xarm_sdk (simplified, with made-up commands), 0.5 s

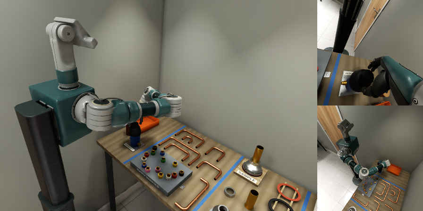R 466 29 1008, -1 0 -100, -81 58 1, 57, tips 15 10 124, 24 83 126, 6 82 126, -10 40 63, -22 40 56. Base. Camera -329 -690 1711, 73 50 -47, 59 -81 5
arm.set_servo_cartesian([465.9, 28.9, 1008.0, 179.4, -0.2, -125.5])
arm.set_gripper_position(505)
arm.move_thumb(14.9, 10.2, 124.3)
arm.move_index(23.8, 82.6, 125.7)
arm.move_middle(6.3, 81.8, 125.6)
arm.move_ring(-10.0, 40.3, 62.8)
arm.move_little(-21.7, 39.5, 56.3)
base.move(0.0, 0.0, 0.0)

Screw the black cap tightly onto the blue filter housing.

arm.set_servo_cartesian([465.5, 27.7, 1008.8, 179.9, 0.1, -64.2])
arm.set_gripper_position(499)
arm.move_thumb(14.8, 10.6, 124.3)
arm.move_index(23.7, 83.2, 125.7)
arm.move_middle(5.8, 82.5, 125.6)
arm.move_ring(-10.0, 40.6, 65.7)
arm.move_little(-21.2, 39.5, 58.9)
base.move(0.0, -0.1, 0.0)
